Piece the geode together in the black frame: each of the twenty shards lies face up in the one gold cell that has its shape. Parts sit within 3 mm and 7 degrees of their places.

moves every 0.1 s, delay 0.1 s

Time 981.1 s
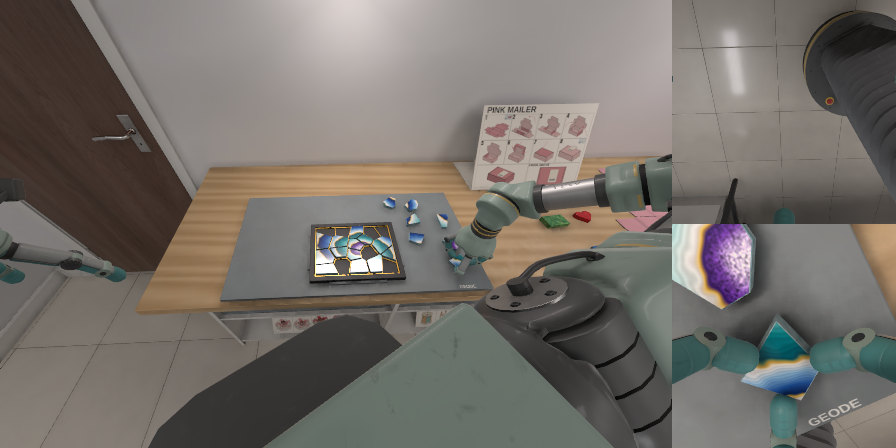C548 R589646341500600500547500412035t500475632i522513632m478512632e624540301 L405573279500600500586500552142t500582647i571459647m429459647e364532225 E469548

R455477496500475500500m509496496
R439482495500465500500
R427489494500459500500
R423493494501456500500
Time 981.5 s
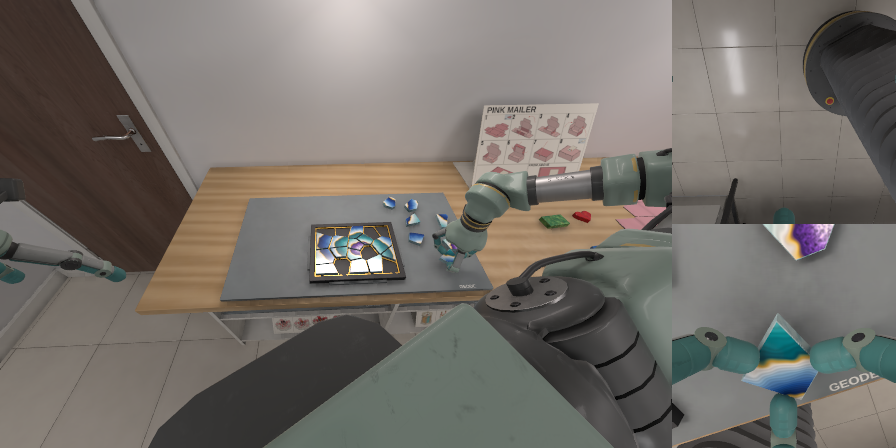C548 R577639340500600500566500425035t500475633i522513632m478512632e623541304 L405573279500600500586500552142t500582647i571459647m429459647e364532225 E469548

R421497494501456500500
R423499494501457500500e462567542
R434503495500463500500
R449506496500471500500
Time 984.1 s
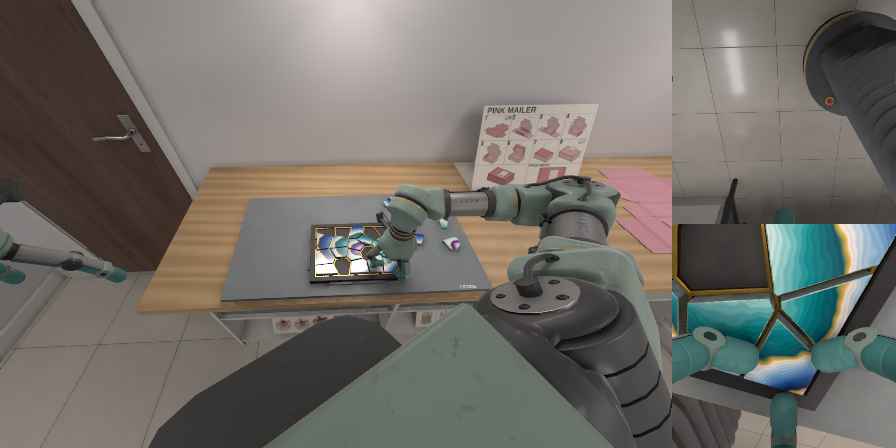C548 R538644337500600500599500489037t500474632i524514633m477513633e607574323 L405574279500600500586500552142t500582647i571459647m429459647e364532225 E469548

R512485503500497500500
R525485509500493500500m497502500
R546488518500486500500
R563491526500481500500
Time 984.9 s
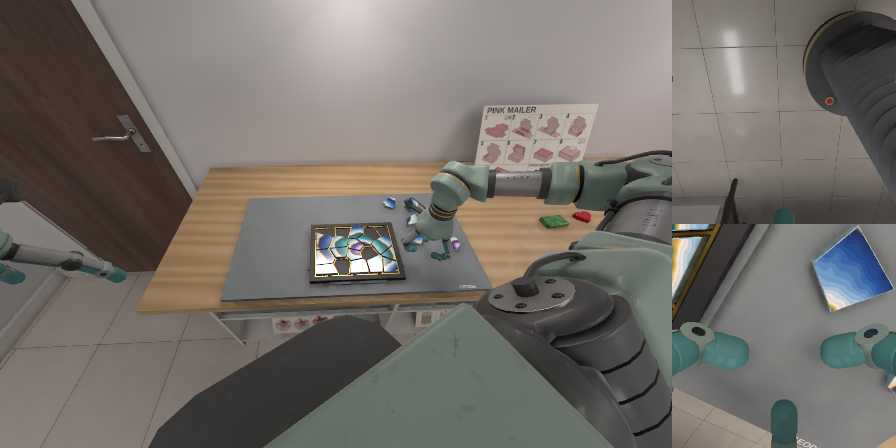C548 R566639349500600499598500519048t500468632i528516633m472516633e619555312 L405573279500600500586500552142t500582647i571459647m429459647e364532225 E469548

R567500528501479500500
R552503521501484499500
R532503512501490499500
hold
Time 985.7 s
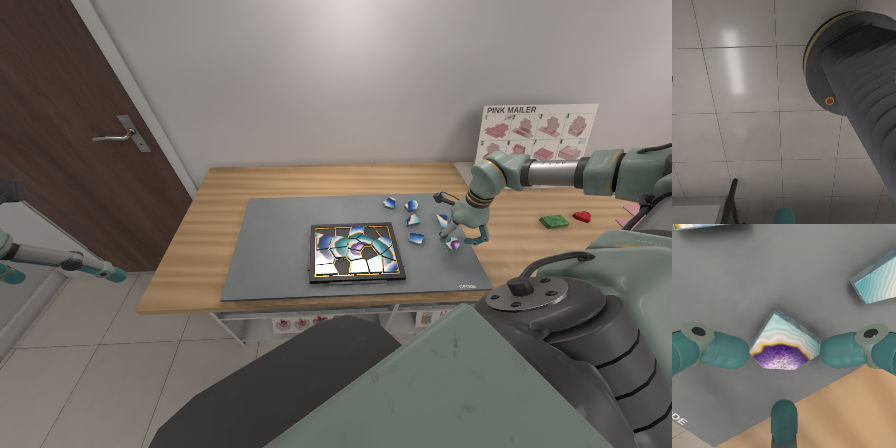C548 R590640359500600500591500542048t500468632i528516633m472516633e622546307 L405574279500600500586500552142t500582647i571459647m429459647e364532225 E469548

hold
R500510498
R501520499500499500500
R501523499
R501517499
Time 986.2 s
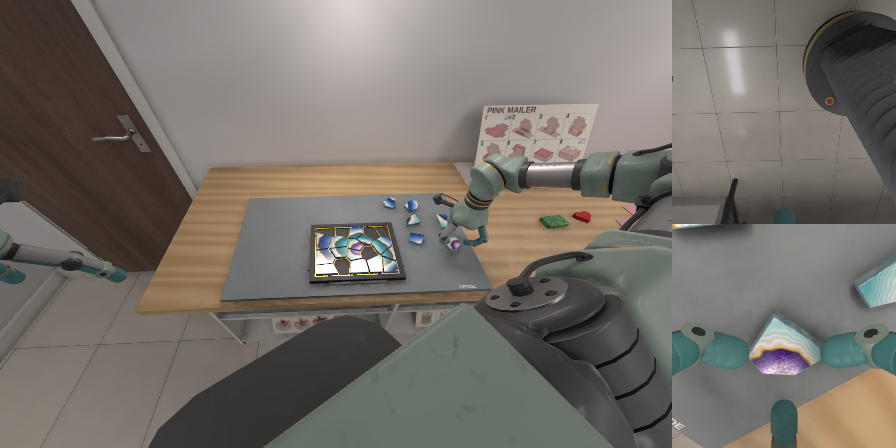C548 R590643359500600500590500543048t500468632i528516633m472516633e622548308 L405573279500600500586500552142t500582647i571459647m429459647e364532225 E469548

R500509499
hold
hold
hold
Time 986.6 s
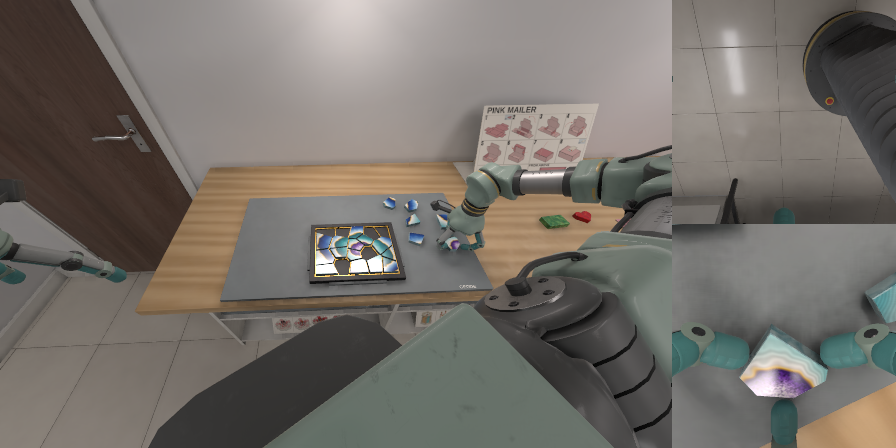C548 R590648359500600500590500543048t500468632i528516633m472516633e621550309 L405573279500600500586500552142t500582647i571459647m429459647e364532224 E469548

hold
Rt500503500i496498500m503498500
Rt500504500i495497500m504498500
Rm504497500
Rt500504500i496497500m504497500
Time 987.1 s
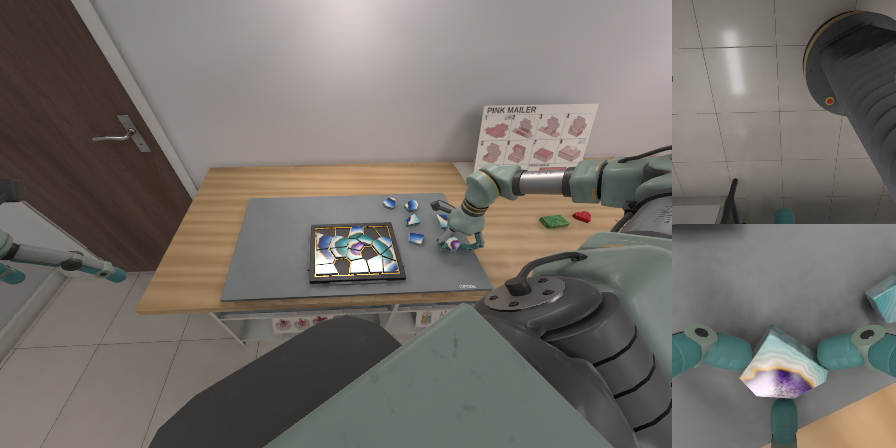C548 R590648360500600500590500543043t500471632i525515633m474515633e621550309 L405573279500600500586500552142t500582647i571459647m429459647e364532225 E469548

Rt500502500i499499499m501499499
Rt500504498i496498497m505498497
R500498499t500504498
R500493499i496498498m504498498
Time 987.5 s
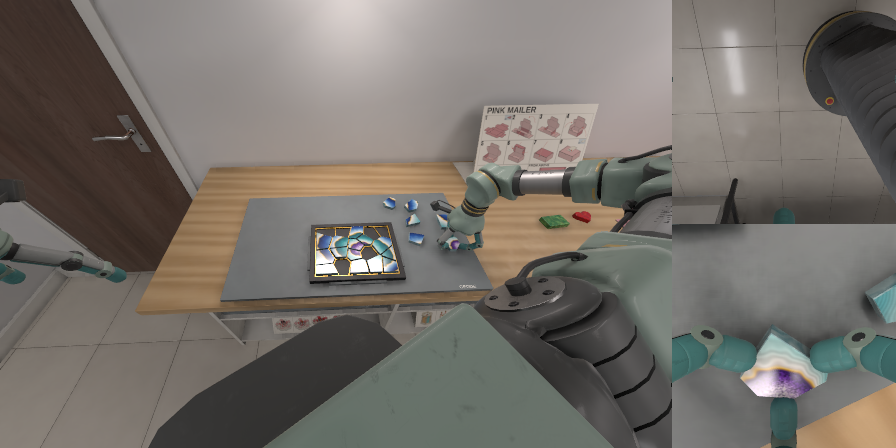C548 R590648360500600500590500543037t500473632i523513632m477513632e621550309 L405574279500600500586500552142t500582647i571459647m429459647e364532225 E469548

R499487498501502500500
R492479497501510500500t500504499i495498498m505497498
R484475496500521500500i494497498m506496498
R471476494500536500500t500505498i493497497m507496497
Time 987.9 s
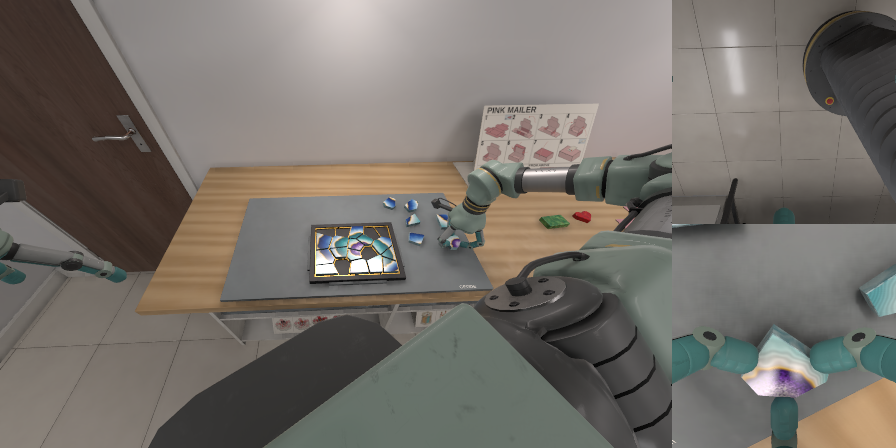C548 R590645359500600500591500541036t500474632i523513632m477513632e621548308 L405573279500600500586500552142t500582647i571459647m429459647e364532224 E469548

R461481493500549500500
R454488491500560500500t500506497i492496496m508495496
R450494491500566500500i491496495m509495495
R448497491500569500500t500507497i490495495m510494495
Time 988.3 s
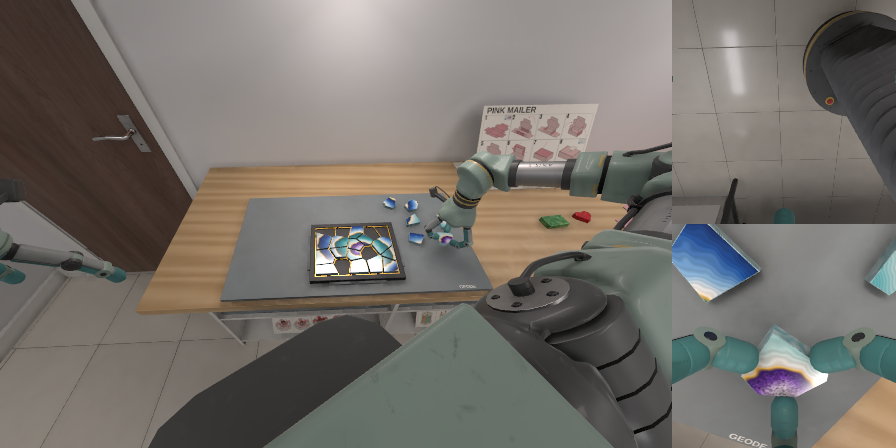C548 R579639358500600500600500494036t500475632i523513632m477513632e621550309 L405574279500600500586500552142t500582647i571459647m429459647e364532225 E469548

R447498490500569500500t500507496i489495494m510494494
R447498490501570500500t500508496
R447498490501570500500e478532523
R447499490501570500500
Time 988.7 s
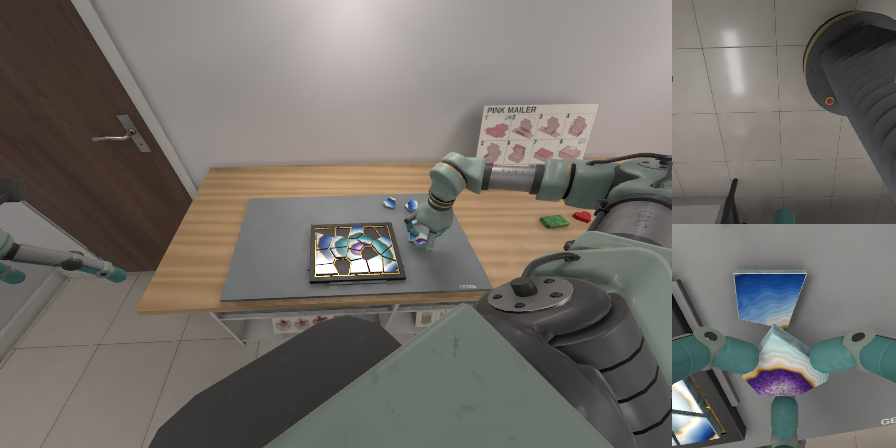C548 R562638355500600500568500427036t500475632i523513632m477513632e616559315 L405574279500600500586500552142t500582647i571459647m429459647e364532225 E469548

R447499490500570500500
R446498490500570501500
R447498490500570501500
R448498490500568500500
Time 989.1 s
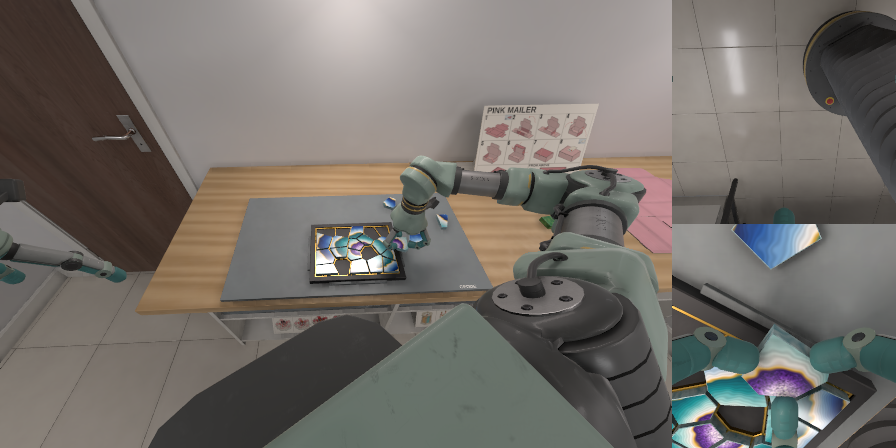C548 R545638352500600500496500400036t500475632i523513632m477514632e608570322 L405573279500600500586500552142t500582647i571459647m429459647e364532225 E469548

R452500491500565500500
R459504492500555500500
R468508493500543500500
R481507495500526500500
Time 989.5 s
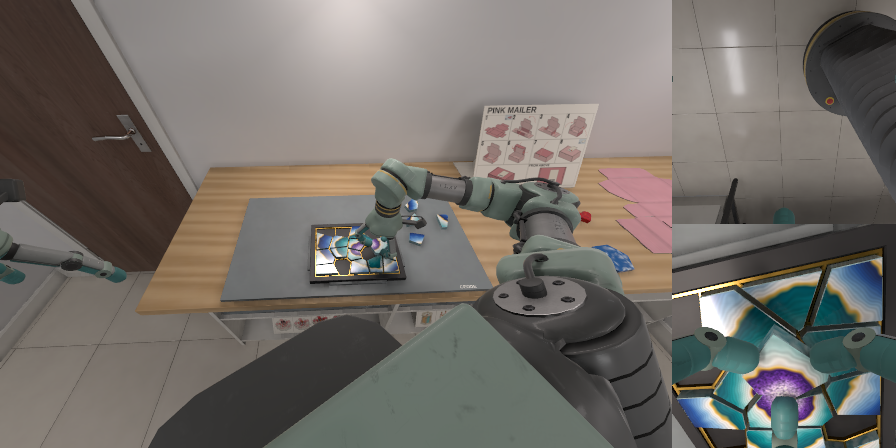C548 R529639350500600500431500428036t500475632i523513632m477514632e596581329 L405573279500600500586500552142t500582647i571459647m429459647e364532224 E469548

R491504497500513500500
Rt500506496i490497495m509495495
Rt500505497i492498497m507496496
hold
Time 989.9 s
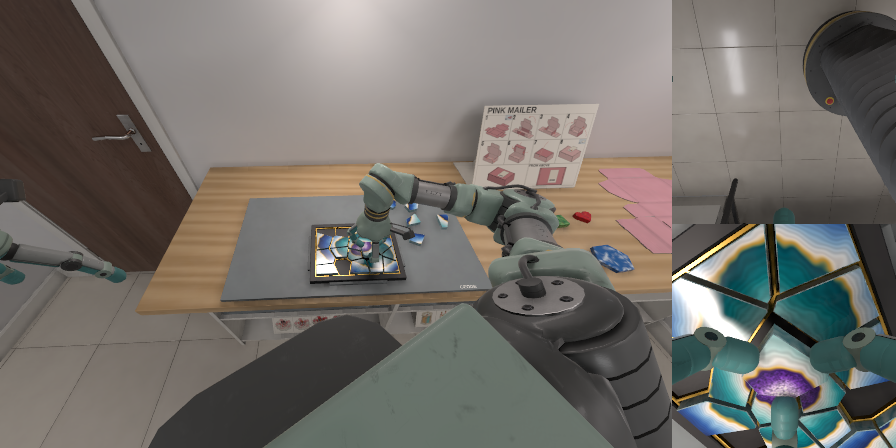C548 R524641349500600500416500446036t500475632i523513632m477514632e592585330 L405573279500600500586500552142t500582647i571459647m429459647e364532224 E469548

hold
R500501500501499502500
R501503500502498504500
R502505500
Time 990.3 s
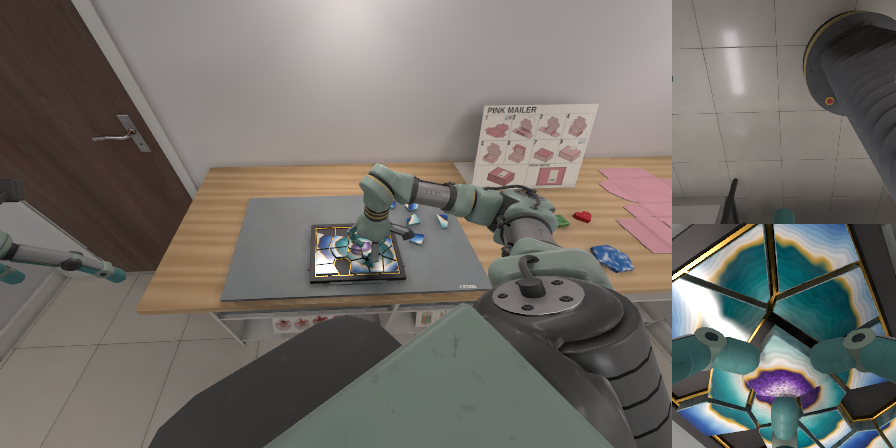C548 R524641349500600500416500446036t500475632i522513632m477514632e592586330 L405573279500600500586500552142t500582647i571459647m429459647e364532224 E469548

R502507499
R501507499500499501500
R500506499
hold
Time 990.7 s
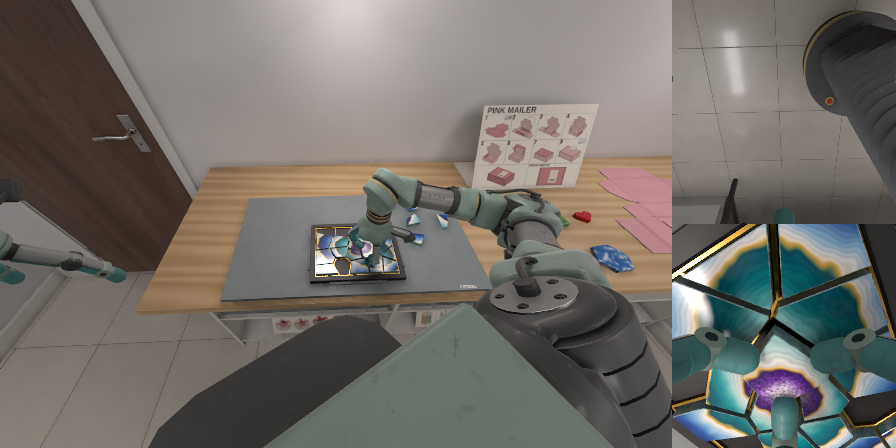C548 R525643349497600501417498444036t500475632i522513632m477514632e594587328 L405573279500600500586500552142t500582647i571459647m429459647e364532224 E469548

R500501499
hold
hold
R500499499t500502499i496499498m504498498
R500498499t500500501i500499500m501500500
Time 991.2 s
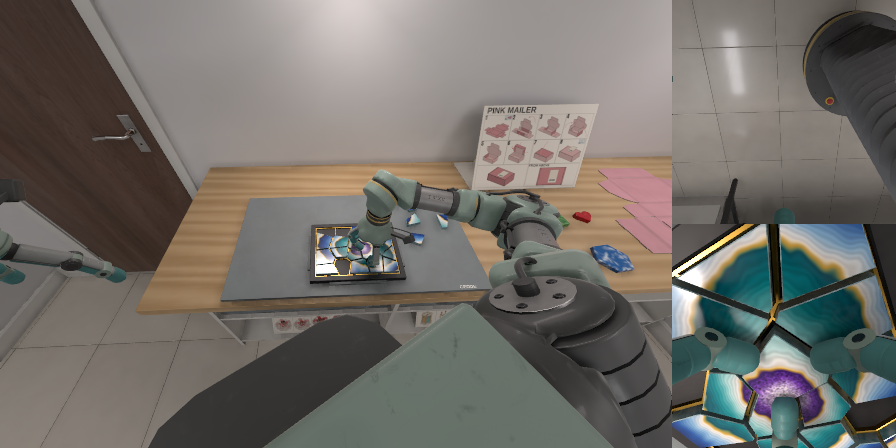C548 R525644349496600501417498444036t500475632i522513632m477514632e594587328 L405573279500600500586500552142t500582647i571459647m429459647e364532225 E469548

Rt500498500i501501500m499501500
R500497499t500497500i503502500m497502500
R500492499t500495500i504503500m496502500
R502487500500499500500t500494501i505503501m496502501
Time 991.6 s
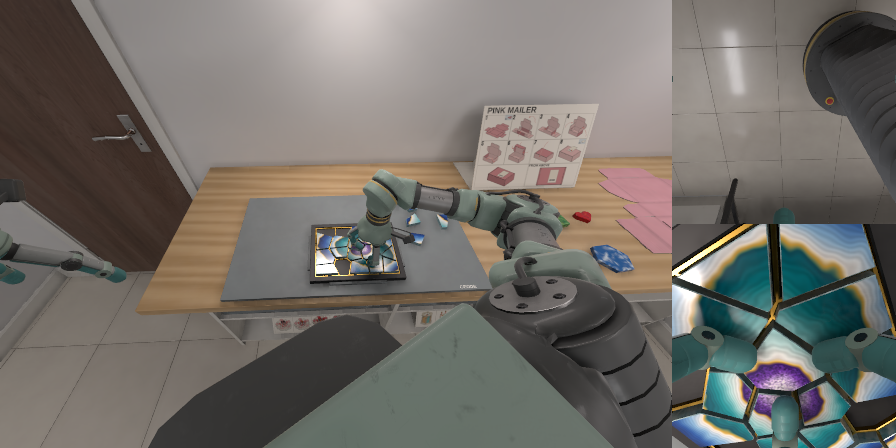C548 R524644349496600501417498444040t500473632i524514632m475515633e594587328 L405573279500600500586500552142t500582647i571459647m429459647e364532224 E469548

R512484503501493500500m497501501
R525486508501485499500
R545489515501471498500
R562492522500460498500i501500500
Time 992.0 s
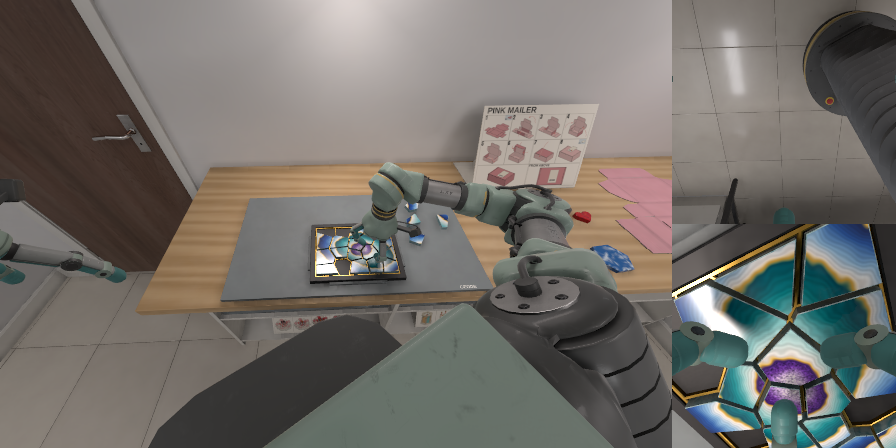C548 R529640351497600501423498436049t500468633i528517633m472516633e597583327 L405573279500600500586500552142t500582647i571459647m429459647e365532224 E469548

R575494526500453498500
R577496527500451498500
R567500523500457498500
R551503518501467498500
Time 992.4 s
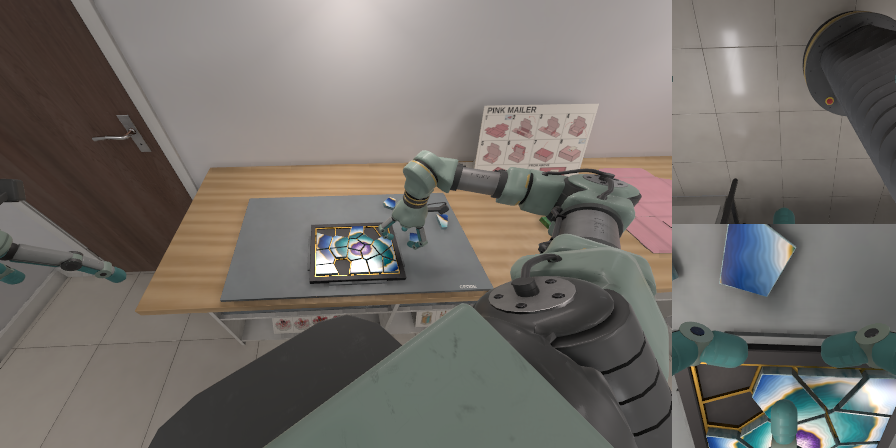C548 R552639359499600500464500407049t500467633i529517633m472516633e609570321 L405573279500600500586500552142t500582647i571459647m429459647e364532224 E469548

R530503510501479499500
R515501505
hold
hold
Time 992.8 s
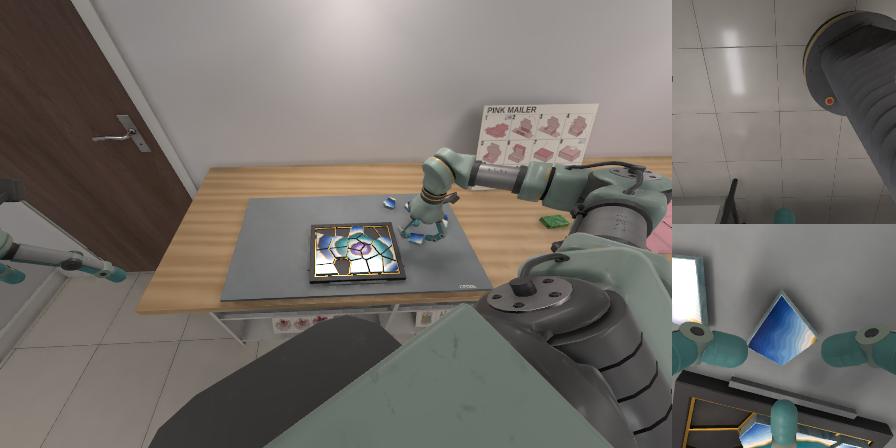C548 R562640363500600500487500401049t500467633i529517633m472516633e614564318 L405573279500600500586500552142t500582647i571459647m429459647e364532224 E469548

hold
hold
R500510499500501499500
R501520499
R501523499
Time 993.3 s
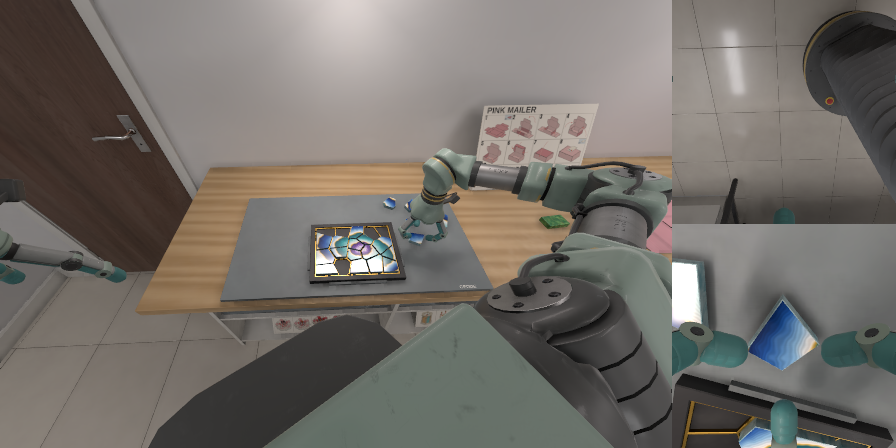C548 R562641364500600501487501401049t500467633i529517633m472516633e614564318 L405573279500600500586500552142t500582647i571459647m429459647e364532225 E469548

R501518499500501500500
hold
hold
hold
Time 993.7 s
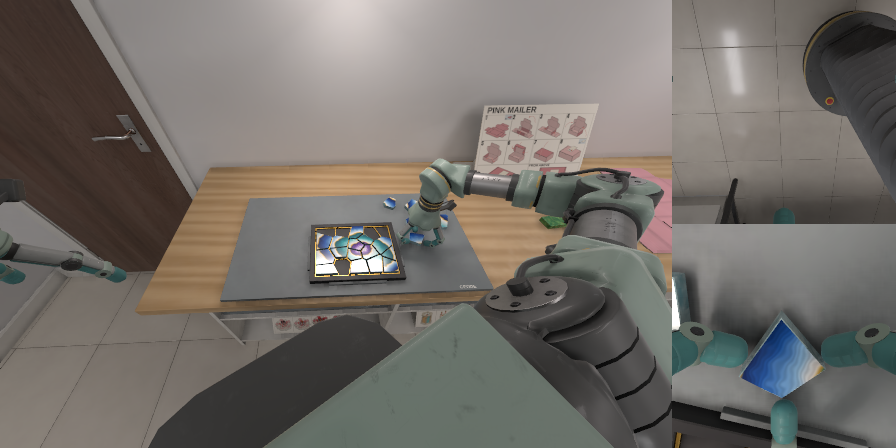C548 R563648363500600500486500401049t500467633i529517633m472516633e613567318 L405573279500600500586500552142t500582647i571459647m429459647e364532224 E469548

hold
Rt500504499i496498499m503498499
Rt500505499i495497499m504498499
hold
Ri496497500m505497500
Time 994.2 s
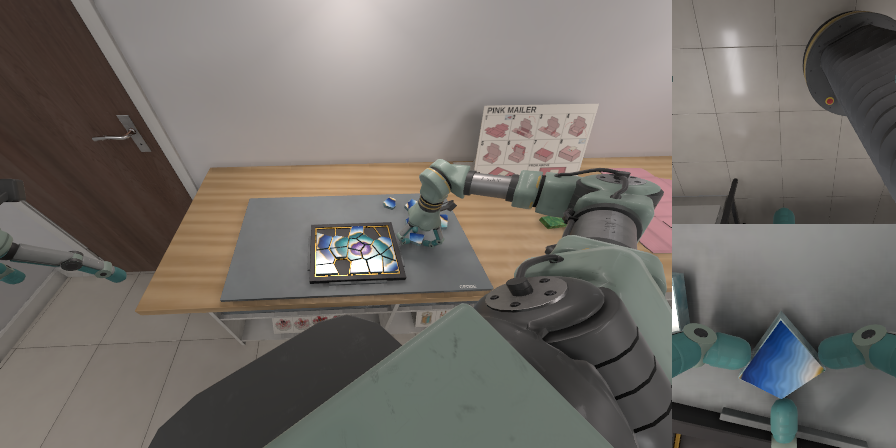C548 R563648364500600500486500401044t500471633i526515633m474515633e613567318 L405573279500600500586500552142t500582647i571459647m429459647e364532225 E469548

Rt500502500i496498500
Rt500504500i498499499m502499499
Rt500506498i496498497m504498497
R500494499
R498487498m504497498
